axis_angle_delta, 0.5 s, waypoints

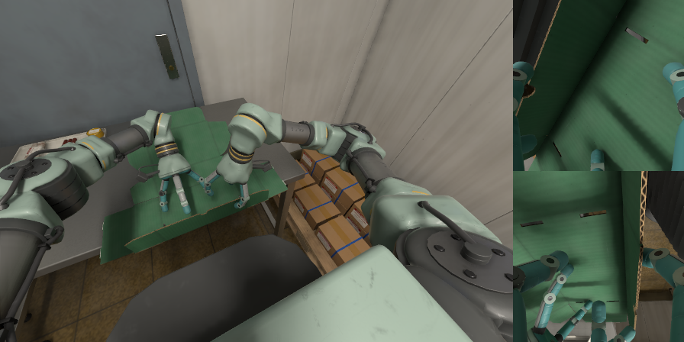R 423 -88 74, 10 31 -94, -77 62 12, 78, tips 0 -45 147, 44 25 147, -38 23 147. L 459 30 43, -66 -2 -75, 35 88 -33, 142, tips 0 81 147, 71 -40 146, -70 -42 146. Base. Camera 93 -34 527, 61 -28 -74, -42 -91 0

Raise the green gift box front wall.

right position: 1.7 -1.1 -0.3; rotation: 0.09 0.48 -0.87 9.5; gripper: 5.7; thumb: 0.0 -0.1 0.0; index: -1.5 -0.9 -0.2; middle: 0.0 0.0 0.0
left position: -1.4 0.2 -2.7; rotation: 0.02 -1.00 -0.04 24.4; thumb: 0.0 0.2 -0.1; index: 0.0 0.0 0.0; middle: -0.5 0.7 0.0
base: 0.0 0.0 0.0
